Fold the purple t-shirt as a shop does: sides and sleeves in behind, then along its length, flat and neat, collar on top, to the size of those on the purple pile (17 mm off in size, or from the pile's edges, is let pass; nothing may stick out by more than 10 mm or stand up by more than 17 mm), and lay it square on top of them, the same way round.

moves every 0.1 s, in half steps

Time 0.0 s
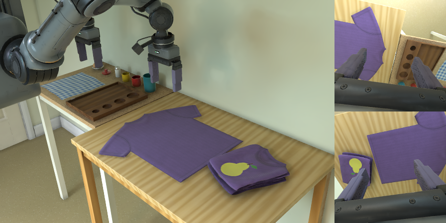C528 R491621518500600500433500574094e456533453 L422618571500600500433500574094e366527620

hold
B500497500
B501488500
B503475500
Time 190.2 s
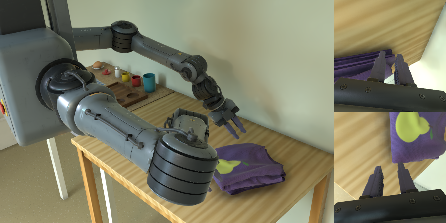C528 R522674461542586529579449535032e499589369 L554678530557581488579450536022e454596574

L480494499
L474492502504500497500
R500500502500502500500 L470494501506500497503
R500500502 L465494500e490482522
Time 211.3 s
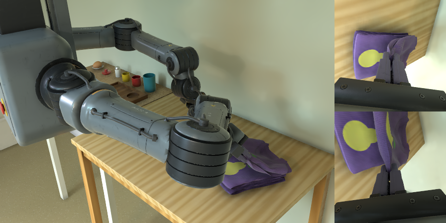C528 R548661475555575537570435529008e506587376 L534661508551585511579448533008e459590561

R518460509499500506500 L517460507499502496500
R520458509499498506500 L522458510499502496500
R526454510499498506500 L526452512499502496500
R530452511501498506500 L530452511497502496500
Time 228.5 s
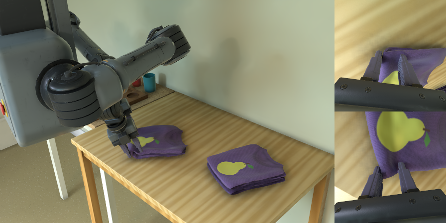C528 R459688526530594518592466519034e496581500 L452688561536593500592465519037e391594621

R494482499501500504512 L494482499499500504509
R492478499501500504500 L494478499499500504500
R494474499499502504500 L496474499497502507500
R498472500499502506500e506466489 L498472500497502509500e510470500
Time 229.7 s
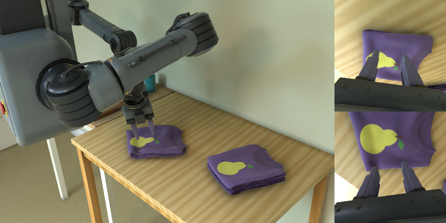C528 R471672529511598517598486516046e514569477 L466672561515598488598487516046e405580618

R547500512501502516500 L553498501492504514500
R549502512501502516500 L553502499492502514500
R549502512501502516500 L554502497492502514500
R549502512500502514500 L552502497494502513500
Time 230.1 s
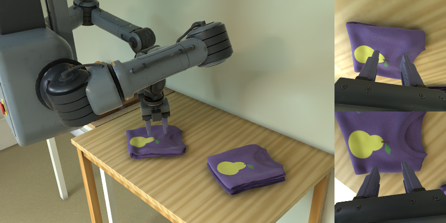C528 R481672532499598518599498515046e520572465 L477672561504598482599498515046e417580613

R547502512500502514500 L550502497494502513500e557494466
R540502511502502512500 L544502498496502511500
R536504510501502508500 L540504499497502507500
R532508509499502508500 L535508500497502507500
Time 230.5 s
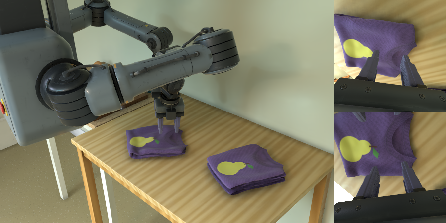C528 R491673534491598518599507514046e523574459 L488673560496598478599507513046e428579606

R528512507499502506500 L531512501
R527514505501502504500 L529516501499500504500
R523518506501502504500 L524518500499500504500
R521520505501502504500 L522520500499502504500
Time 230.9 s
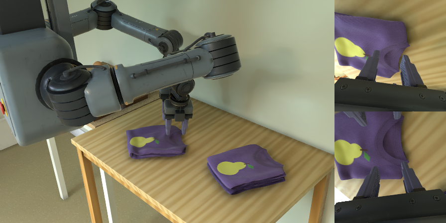C528 R497676536487597518599511512046e524577458 L494676560492597477599511512046e435582601

R519520505501500504500 L520520501
R517520505 L518520499498500502500
R513520504500500502500 L516518499
R511518502 L512518500
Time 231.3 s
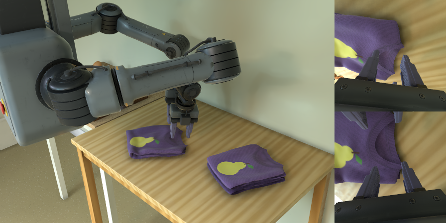C528 R500680537484597518598513512046e524580458 L498680560489596476598514511046e439584596

R511514502 L510516500
R507508503500502500500 L506508501
L502502502
hold
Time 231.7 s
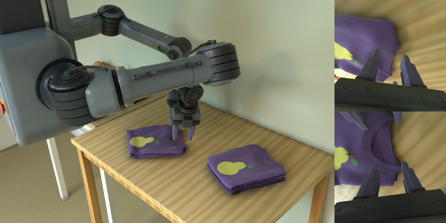C528 R502682537484597519598514511046e524581459 L499682560490596476598513511046e440586595

hold
R500504500 L500504500
R500510500 L500510500500500502503
R500514498500498502500 L498514500
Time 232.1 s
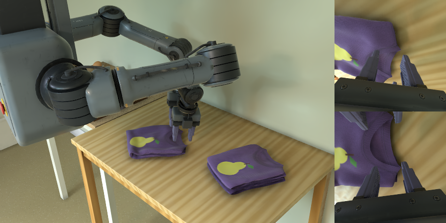C528 R502684537484597519598514512046e524582459 L499684560489596476598514511046e441586595

R500516498 L496516499
R500518500 L496520501500498502500
R498520500 L498520500
R500520500498498502500 L498520500
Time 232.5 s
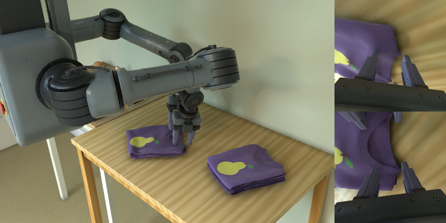C528 R502688537483597518598515512046e524584459 L499688560488596476598515512049e441589594

R500518500 L498518498
R500514500 L498516500500500502500
R500512498 L500510500
L500506500
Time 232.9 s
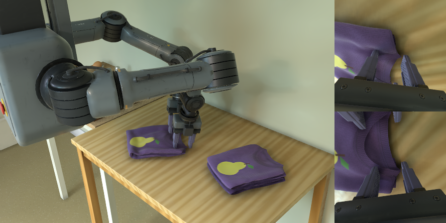C528 R502691537482597518598516513046e524587460 L498691560487596476598516512049e442591593

hold
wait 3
R498502500
R498504502 L500504498
R498506502
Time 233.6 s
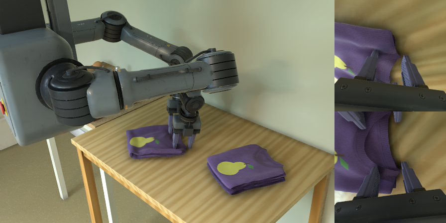C528 R502691537482597518598516513046e524587460 L498691560487596476598516512049e442591593

R498506500
R500506500 L498502500
R500506500
L498504498
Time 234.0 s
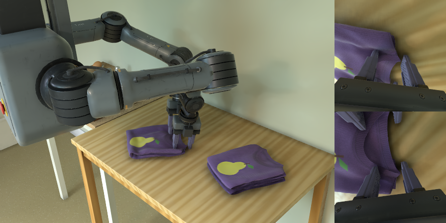C528 R501692537482597518598516513046e524587461 L498692560487596476598516512049e442591593

L500504498
hold
R498504500500500500497 L500504500500500500496
L498504498
R496504501500500502493 L496502499500500500493
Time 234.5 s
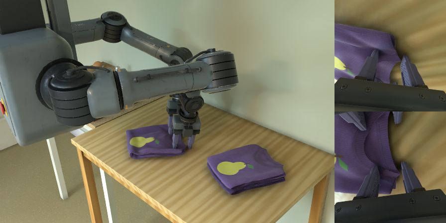C528 R501692537483597517598515513046e523587461 L498692560487596476598516512044e442591593

R494504499 L494502499
R494502499502500500494 L494502499500498500494
R494504499 L494502499
R496504499500500500497 L494502499500500500497
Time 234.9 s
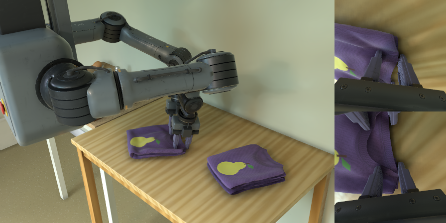C528 R501692537482597518598515513033e524588461 L497692560488596476598516513035e441592594

R494504499 L494504499
R494504499500500500496 L494504499500500500495
R494504499 L493504497
R494504499500500500496 L494502499500500500497
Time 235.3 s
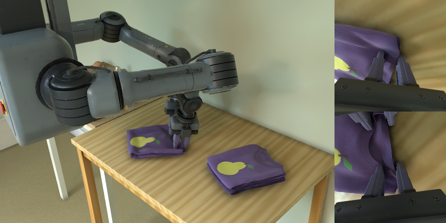C528 R500692537482597518598516513027e524588461 L496692560488596476598516513027e441592595

L493504497
R494504499500500500496 L493504497500500500495
R493506497 L491504497
R493506497500500498495 L494504499498500500496
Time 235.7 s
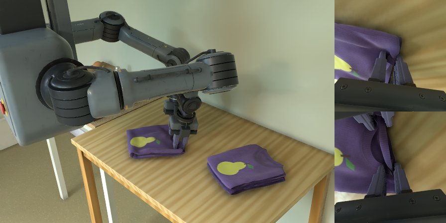C528 R499692537482597518598516513020e523588461 L495692560487596477598516513020e440592595

R493504497 L494504499
R494506499500500500492 L494504499500500500492
R493506497500500500492 L491504497500500500492
R493506497500500500495 L491506497500500500495
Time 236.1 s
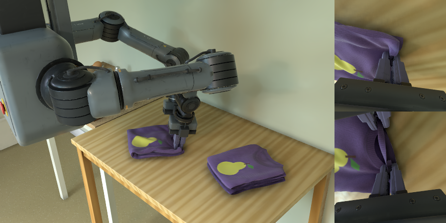C528 R498692537482597518598516513010e523588461 L494692559487596476598516513010e439592596

R493506497500500500495 L492506499500500500495
hold
R495506497
L496506499
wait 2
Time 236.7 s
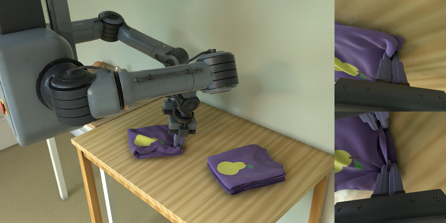C528 R498692537482597518598515513005e524588461 L494692559488596476598516513006e439592596

R495500497 L494500499
R493492497 L494492499
R493488497498500500490 L494486499
R496484499 L496482499
